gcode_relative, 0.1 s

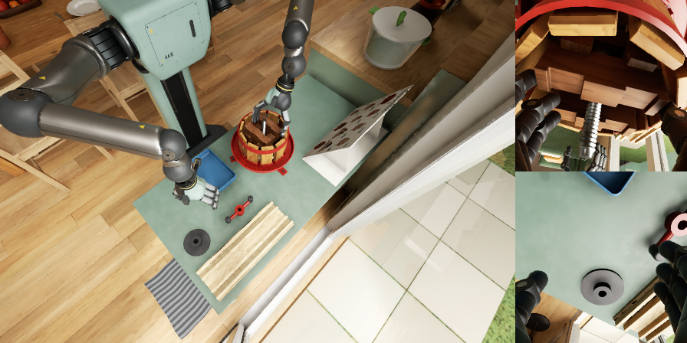R 545 -299 135, 0 0 -100, 77 64 0, 108, tips 0 -63 145, 23 62 146, 0 62 146, -23 62 147. L 514 78 190, 0 -41 -91, 98 18 -9, 96, tips 0 65 144, 23 -66 145, 0 -49 147, -23 -49 148. Base. Camera 883 -359 912, -31 33 -89, 70 71 2

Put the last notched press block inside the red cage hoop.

T1 G91 G1 X0.0 Y0.0 Z0.0 A0.0 B0.0 C0.0 S108.2
T2 G91 G1 X-0.2 Y0.7 Z6.5 A0.0 B0.0 C0.0 S109.0
T2 M100 (middle) 0.0 -4.6 0.0
T2 M100 (ring) 0.0 -5.6 0.0
